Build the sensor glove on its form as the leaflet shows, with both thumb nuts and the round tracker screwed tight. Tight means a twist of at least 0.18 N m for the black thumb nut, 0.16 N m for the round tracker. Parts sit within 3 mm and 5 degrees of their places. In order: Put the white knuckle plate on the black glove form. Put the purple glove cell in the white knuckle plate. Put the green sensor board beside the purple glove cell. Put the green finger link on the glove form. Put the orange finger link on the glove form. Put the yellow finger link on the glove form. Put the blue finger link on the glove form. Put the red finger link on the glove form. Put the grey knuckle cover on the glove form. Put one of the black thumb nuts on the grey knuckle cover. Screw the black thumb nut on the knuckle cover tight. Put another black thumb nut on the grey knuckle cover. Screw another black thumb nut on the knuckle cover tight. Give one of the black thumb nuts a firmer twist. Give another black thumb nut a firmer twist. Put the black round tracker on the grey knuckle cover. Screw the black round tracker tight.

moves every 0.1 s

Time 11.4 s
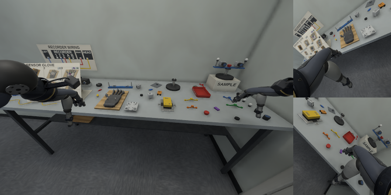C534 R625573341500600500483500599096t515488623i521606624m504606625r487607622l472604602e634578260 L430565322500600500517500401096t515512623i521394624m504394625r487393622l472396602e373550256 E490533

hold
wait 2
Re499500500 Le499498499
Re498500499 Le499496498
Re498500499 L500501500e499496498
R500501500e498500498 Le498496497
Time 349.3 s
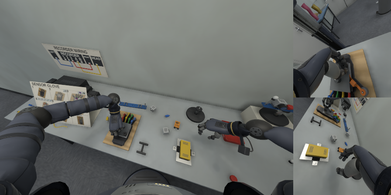C548 R585632300500600500423501564030t515524625i524570625m507570625r490540566l479539560e642546228 L453651313500600500494500600015t518469624i524437625m505441625r490457556l478459551e399577293 E500548

L497499498500517501500
L496499498500517501500
L496500499500511500500
Lt515477490i497518494m499513493
Lt515486495m499513493
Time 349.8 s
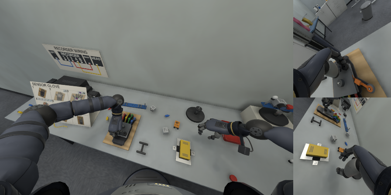C548 R585632301500600500423500564030t515524625i524570625m507570625r490540566l479539560e641546229 L453651313500600499515501599000t503450616i524442624m506444624r490457556l478459551e401577295 E500548

L497499505
L497500505501500501500
L497499505t510497500i498507497m499508496r500501502l500501501
L497497505t507514506i500496500m500495500r500504504l501501503
L497493505t507526508i500488501m500487501r500502508l501502507
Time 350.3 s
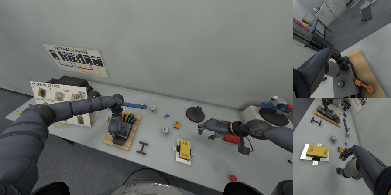C548 R585632301500600500423500564030t515524625i524570625m507570625r490540566l479539560e641546229 L453651312500600499516501599000t505449616i524442624m506443625r490459558l478459552e401577295 E500548

L497491505t509530508i501487501m500488500r500501507l500501505
L499492502t509527505i500491501
L500492500t504510501m500497500r500500502l500500502
L500494500t501500500
Lr500500501
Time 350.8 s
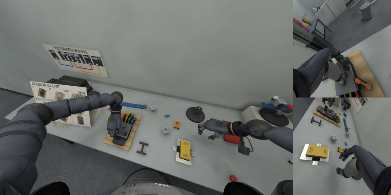C548 R585632300500600500423501564030t515524625i524570625m507570625r490540566l479539560e642546228 L452646313500600500516500599034t516479624i524430625m506431625r490460565l478461558e400575295 E500548

L500500500t499497500l501500501
Li500501500
hold
hold
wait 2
L501500500
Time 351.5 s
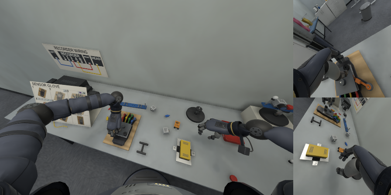C548 R585632300500600500423501564030t515524625i524570625m507570625r490540566l479539560e642546228 L452646313500600500516500599031t515476624i524431625m506431625r490460566l479461559e400575295 E500548

hold
hold
hold
L500503500
L500506500
L500508500
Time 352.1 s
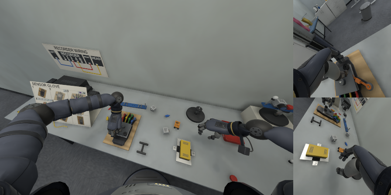C548 R585632300500600500423501564030t515524625i524570625m507570625r490540566l479539560e642546228 L453647313500600500516500599031t515476624i524431625m506431625r490460566l479461559e401575295 E500548

L500508500e502500501
L500507500
L500506500500496500500
L500504500500480500500
L500501500500464500500
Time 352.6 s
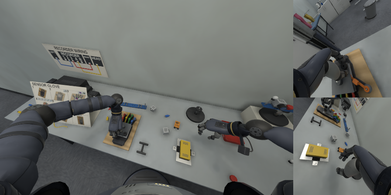C548 R585632300500600500423501564030t515524625i524570625m507570625r490540566l479539560e642546228 L453651313499600500502500600031t515476624i524431625m506431625r490460566l479461559e400577294 E500548

L499500500500456499500
L499500499501454499500e473500476
L499500499500455500500
L500499500500455500500
L500499500501454499500e473494470
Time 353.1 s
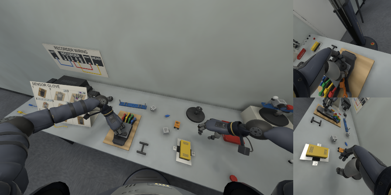C548 R585632300500600500423501564030t515524625i524570625m507570625r490540566l479539560e642546228 L453651314499600500426500567031t515476624i524431625m506431625r490460566l479461559e387577280 E500548

L500500500501458499500
L499499499500474499500
L500499499500491499500
hold
hold
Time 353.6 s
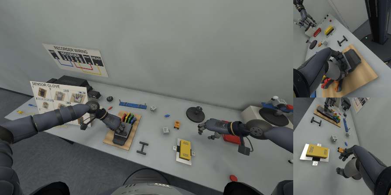C548 R585632300500600500423501564030t515524625i524570625m507570625r490540566l479539560e642546228 L453651314500600500405500532031t515476624i524431625m506431625r490460566l479461559e380575272 E500548

L500500500t500496500i500504500m500504500
Lt500495500i500505500
Li500505500m500505500
Lt500496500i500505500m500505500
Lt500496500i500506500
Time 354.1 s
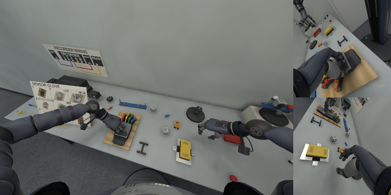C548 R585632300500600500423501564030t515524625i524570625m507570625r490540566l479539560e642546228 L453651314500600500405500532021t515472624i524436626m506436625r490460566l479461559e380575272 E500548

Lt500501500i500501500m500502500
Lt501488497i499507498m500505498r500500499
Lt502474491i498512495m500510495r500500497l500500498
Lt504465485i497518493m499515493
L500500500500502500500t504467485r500500497l501500497
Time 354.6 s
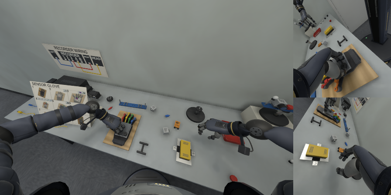C548 R585632300500600500423501564030t515524625i524570625m507570625r490540566l479539560e642546228 L453651313500600500405500533016t515469624i525438625m506438625r490460563l479461557e380575272 E500548

L500500500500512500500t504467485i496518493m499516493r500500497
L501500500500522500500r500500497l501499498
L501500500500527500500i496519493r500500497l500500498
L500500500500526501500
L500500499500516501500r500499497l500500498
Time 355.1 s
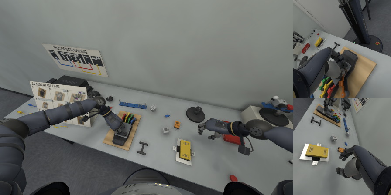C548 R585632300500600500423501564030t515524625i524570625m507570625r490540566l479539560e642546228 L453651314500600500426500567014t521468624i523437626m504441624r490460560l479461554e385577279 E500548

Lt496469486i498521492m501513493l500499498
hold
Lt494469486r500499498l500499499
L499499498500502500500e500496502
L499499498500512500500
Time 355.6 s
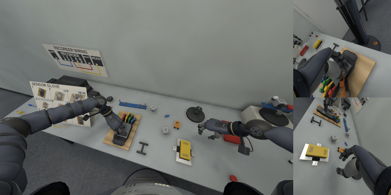C548 R585632300500600500423501564030t515524625i524570625m507570625r490540566l479539560e642546228 L453651314500600500429500570013t522468624i526438626m505441624r490458557l478459552e387577280 E500548

L499499498500521500500t492468486i495519493r499499499l500499499
L498499498499516500500
Lt489469486i496520492m501511494r499499499
L498499497t487470486i497522491
L498499497500501501500
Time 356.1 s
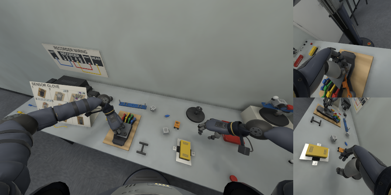C548 R585632300500600500423501564030t515524625i524570625m507570625r490540566l479539560e642546228 L453651314501600500442500581013t524467623i525437626m505442624r489457556l478458551e390577284 E500548

Lt486470486
Lt485470486i495521492
L499500499500500500500
Lt484470485
hold
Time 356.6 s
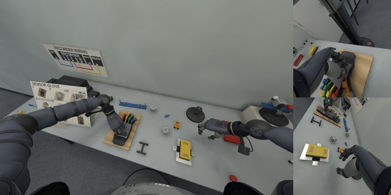C548 R585632300500600500423501564030t515524625i524570625m507570625r490540566l479539560e642546228 L453651314500600500441500581013t524467624i523436626m505442624r489457556l478458551e390577284 E500548

hold
L500500500500500500500
hold
hold
hold
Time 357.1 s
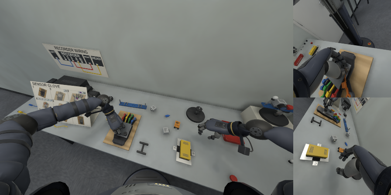C548 R585632301500600500423501564030t515524625i524570625m507570625r490540566l479539560e642546229 L453651314500600500441500580014t521468624i522438626m506439625r489457556l478458551e390577285 E500548

hold
hold
L501500501t491482494i500511497m500507497
L500500500500502500500t499498500i500501500m500501500
L499500499500503500500t500501500i500499500m500499500
Lt499502500i499497500m500497500
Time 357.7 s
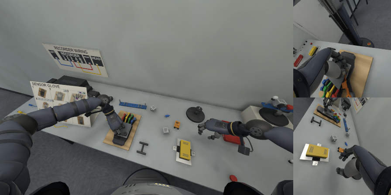C548 R585632300500600500423501564030t515524625i524570625m507570625r490540566l479539560e642546228 L453651314500600500442500582017t523470624i523436626m506438625r489457556l478458551e390577284 E500548

L499500500t498503500i499496500m500496500
Lt497507500i500493500m500493500r500501502l500501501
Lt495515500i500487499m500484500r500501504l501502503
Lt495521500i501481499m500479500r500502507l501502506
Lt496517500i501484499m500483500l500500504
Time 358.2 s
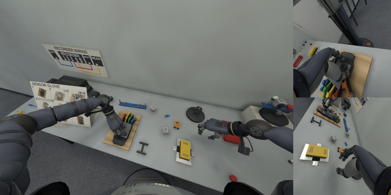C548 R585632300500600500423501564030t515524625i524570625m507570625r490540566l479539560e642546228 L453651314500600500443500582049t518485624i523421626m506421625r490459560l478460554e390577284 E500548

Li501490500r500500502l500500502
Lt498504500r500500502l500500502
hold
Lr500500502
Lr500500502l501500501
hold
hold
Ll500501501
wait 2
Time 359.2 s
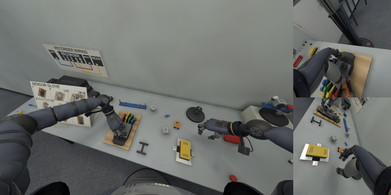C548 R585632300500600500423501564030t515524625i524570625m507570625r490540566l479539560e642546228 L453651314500600500443500582068t515495624i524411626m506412625r490460566l478461559e390577284 E500548

L500499500
hold
L500499500
L500494500500499500500
L500484500500495500500
L498479503500488500500
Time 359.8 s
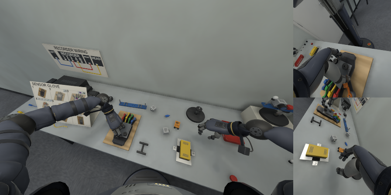C548 R585632300500600500423501564030t515524625i524570625m507570625r490540566l479539560e642546228 L453648314500600500440500580068t515495624i524411626m506412625r490460566l478461559e389576283 E500548

L495483509500478500500
L494489514500471500500
L493494516500469500500
L492496517500469500500e487492486
L492497518500469500500
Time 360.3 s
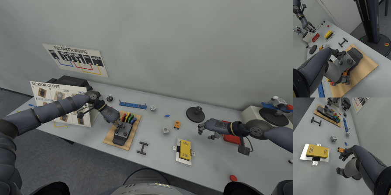C548 R585632300500600500423501564030t515524625i524570625m507570625r490540566l479539560e642546228 L450642321500600499408500539068t515495624i524411626m506412625r490460566l478461559e381572276 E500548

L492498519501469500500
L492499518501469500500
L492499519501468500500
L492500519500468500500
L491500520500469500500
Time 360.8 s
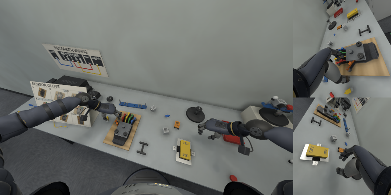C548 R585632300500600500423501564030t515524625i524570625m507570625r490540566l479539560e642546228 L445641332499600499402499479068t515495624i524411626m506412625r490460566l478461559e376570269 E500548

L491500521501469500500e495492495
L490500522501469500500
L490499524500469500500
L489500525500469500500
L488500527501468500500
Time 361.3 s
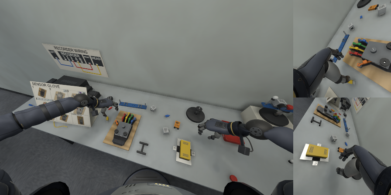C548 R585632300500600500423501564030t515524625i524570625m507570625r490540566l479539560e642546228 L439641345500600499431499428068t515495624i524411626m506412625r490460566l478461559e376567269 E500548

L488500530501468500500
L487500532500468500500
L485500535500468500500
L482500540500468501500
L480500545500469501500
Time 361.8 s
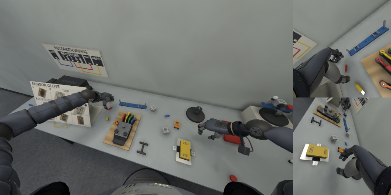C548 R585632300500600500423501564030t515524625i524570625m507570625r490540566l479539560e642546228 L431641363501600500484500401068t515495624i524411626m506412625r490460566l478461559e381573276 E500548

L478501551500470501500e527508530
L477503553500472501500e533506535
L478507552500476501500
L481515544500481501500
L487524531501486501500
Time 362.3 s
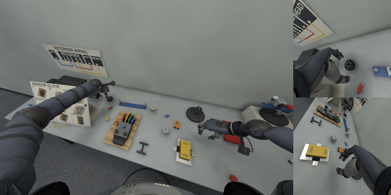C548 R585632300500600500423501564030t515524625i524570625m507570625r490540566l479539560e642546228 L419644390501600499531499405068t515495624i524411626m506412625r490460566l478461559e400577293 E500548

L492528517501491501500
L497525506
L499518500500499501500
hold
hold
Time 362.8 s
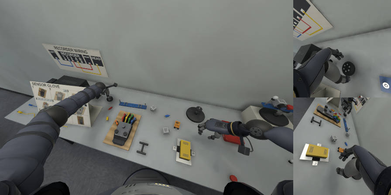C548 R585632300500600500423501564030t515524625i524570625m507570625r490540566l479539560e642546228 L417655395500600500539500408068t515495624i524411626m506412625r490460566l478461559e409582297 E500548

L500501500
L500501500
hold
L501502499
L502506498
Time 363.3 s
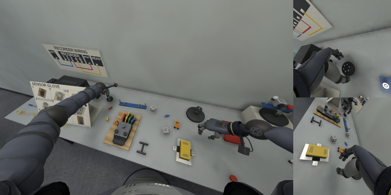C548 R585632300500600500423501564030t515524625i524570625m507570625r490540566l479539560e642546228 L417656395500600500539500408068t515495624i524411626m506412625r490460566l478461559e409582297 E500548

L502510498
L501512498
L501512499
L501511500
L500508500
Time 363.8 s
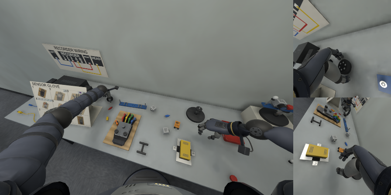C548 R585632300500600500423501564030t515524625i524570625m507570625r490540566l479539560e642546228 L418662394500600500539500408068t515495624i524411626m506412625r490460566l478461559e412585297 E500548

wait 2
L500500500
hold
Lt500495500i500504500m500505500
hold
Lt500495500i500504500m500505500
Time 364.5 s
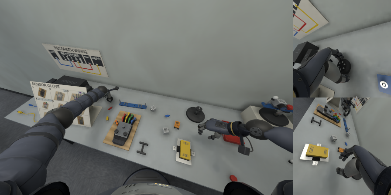C548 R585632300500600500423501564030t515524625i524570625m507570625r490540566l479539560e642546228 L418663394500600500539500408061t515492624i524414626m506416625r490460566l478461559e413585297 E500548

Lt500495500i500505500m500505500
Lm500505500
Lt500496500i500505500m500505500
Lt500501500i500505500m500501500
Li500505500
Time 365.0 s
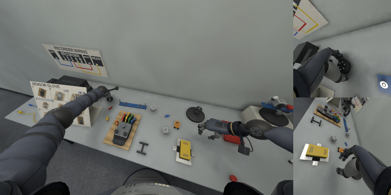C548 R585632300500600500423501564030t515524625i524570625m507570625r490540566l479539560e642546228 L418663394500600500539500408053t515489624i524421626m506421626r490460566l478461559e413585297 E500548

Lt500497500i500501500m500502500
Lt501488499i500502499m500505499r500500499l501500499
Lt501481498i499505499m500508498r500500497l501500497
Lt501481498i499508499m500509498
Lt501482497i499510499m500510497r500500497l501499497
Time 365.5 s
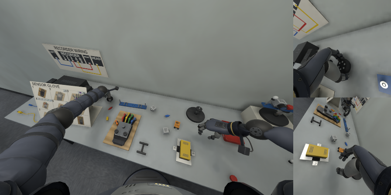C548 R585632300500600500423501564030t515524625i524570625m507570625r490540566l479539560e642546228 L418663394500600500539500408049t516486624i524421625m506422625r490460563l479461557e413585297 E500548

Lr500500497l501499497
Lt500482497m500510498
Lr500499497l500500498
hold
L500494500r500499497l500500498
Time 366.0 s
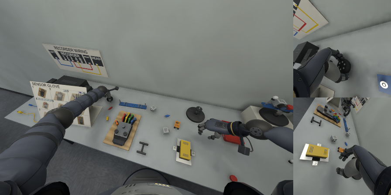C548 R585632300500600500423501564030t515524625i524570625m507570625r490540566l479539560e642546228 L418663394500600500539500408049t515486624i524422625m506422625r490459559l479460553e413585297 E500548

L500481500500501500500
L501467498500504500500e477483496
L503456494500510500500r500499499l500499499
L509454485500515500500
L517460472500519499500
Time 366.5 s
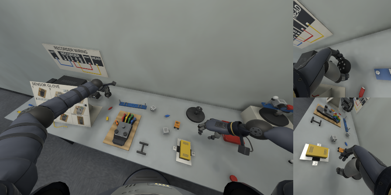C548 R585632300500600500423501564030t515524625i524570625m507570625r490540566l479539560e642546228 L421643390499600501522501403049t515486624i524422625m506422625r490458557l478459551e400577293 E500548

L524473460499521499500r500499499l500499499
L528487453499523500500
L530496451499524500500e474492475
L531500450499525499500e478491478
L532500450499526499500
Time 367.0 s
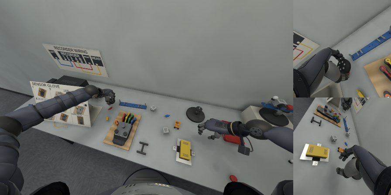C548 R585632300500600500423501564030t515524625i524570625m507570625r490540566l479539560e642546228 L437637364499600501478500402049t515486624i524422625m506422625r490457556l478458551e384572279 E500548

L532501450499526499500
L531500450499525499500
L531501450499524500500
L531501451500523500500
L530501452500521499500
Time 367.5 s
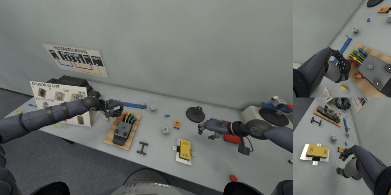C548 R585632300500600500423501564030t515524625i524570625m507570625r490540566l479539560e642546228 L454637337499600501437501422049t515486624i524422625m506422625r490457556l478458551e377570271 E500548

L527503456499518499500
L522506463499514500500e499500498
L517510473499509500500
L510514486499505499500
L504513495
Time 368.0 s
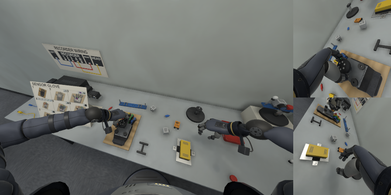C548 R585632300500600500423501564030t515524625i524570625m507570625r490540566l479539560e642546228 L463643322500600500424500435049t515486624i524422625m506422625r490457556l478458551e377572269 E500548

L500506499500501500500
hold
hold
hold
L500500500
L500502500
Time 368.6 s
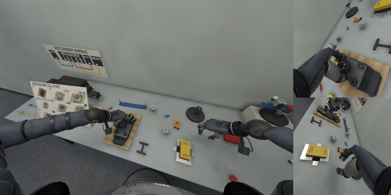C548 R585632300500600500423501564030t515524625i524570625m507570625r490540566l479539560e642546228 L463644322500600500423500436049t515486624i524422625m506422625r490457556l478458551e377573269 E500548

L500502500
L500502500
L500502500
L500502500
L500502500
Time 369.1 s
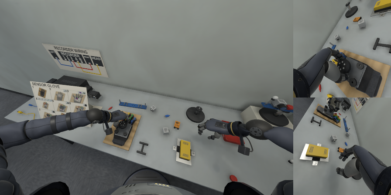C548 R585632300500600500423501564030t515524625i524570625m507570625r490540566l479539560e642546228 L463645322500600500423500436049t515486624i524422625m506422625r490457556l478458551e378574269 E500548

L500502500
L500502500
Lt502481498
L500502500
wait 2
L500502499500513501500e501486511
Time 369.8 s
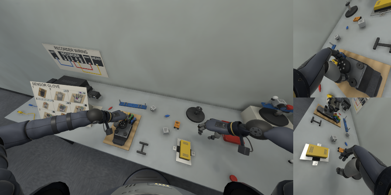C548 R585632301500600500423501564030t515524625i524570625m507570625r490540566l479539560e642546229 L463645322500600501423500436049t515487625i524422625m506422625r490457556l478458551e378574269 E500548

L500502499500526501500e503472521
L500502499499529500500e507473523
L499502500499529500500
L499502500500531500500
L499502499500532500500e511500515
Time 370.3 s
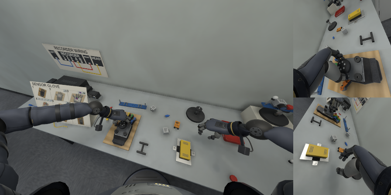C548 R585632301500600500423500564030t515524625i524570625m507570625r490540566l479539560e642546228 L463645322499600501401499484049t517487625i524422625m506423625r490457556l478458551e381564279 E500548

L499502499499535500500
L499502500499543500500
L500502500499549500500e527510526
L500502499499550500500t499482497i499509499
L499502500500551500500e534503529
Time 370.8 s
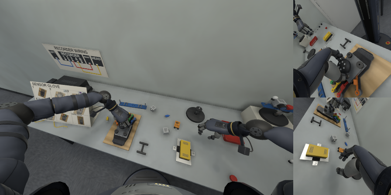C548 R585632301500600500423501564030t515524625i524570625m507570625r490540566l479539560e642546229 L463645322500600501420499561049t517486625i524422625m506422625r490457556l478458551e392568291 E500548

L499502500500551500500
L499502500500551500500e537498527
L500502500499551501500
L500502501500551501500
L500502501500550501500e531496516
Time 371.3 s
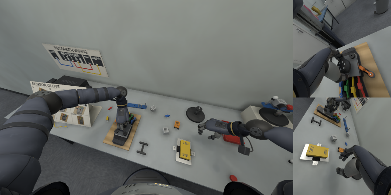C548 R585632300500600500423501564030t515524625i524570625m507570625r490540566l479539560e642546228 L463645322501600500505500600049t516486624i524422625m506422625r490457556l478458551e411567304 E500548

L500501500500550501500
L500501501500551500500e523491511
L500501501500541500500
L500501501500521501500
hold
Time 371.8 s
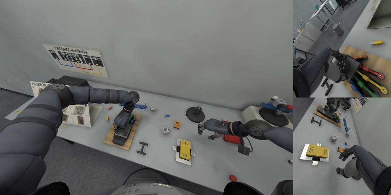C548 R585632301500600500423500564030t515524625i524570625m507570625r490540566l479539560e642546229 L463646322501600500571500570049t516486624i524422625m506422625r490457556l478458551e420563309 E500548

L500501500500501500500
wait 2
L500502500t499490499i500505500m500505499
Lt500499500i500501500m500501500
Lt500501500i500499500m500499500
Lt500502500i500497500m500498500
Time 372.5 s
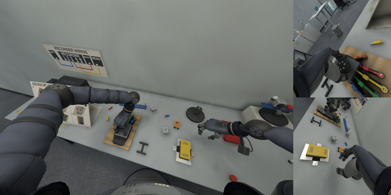C548 R585632301500600500423501564030t515524625i524570625m507570625r490540566l479539560e642546229 L463646322500600500572500569052t516488624i524420626m506421626r490457556l478458551e420563309 E500548

Lt500503500i500496500m500496500
L501501500500496501500t500505500i500495500m500494500r500501502l500501501
L501500500500478501500t500503500r500501504l500501503
L500500500500459500500l501502506e486506494
L499500500501451499500r500501506l500500504
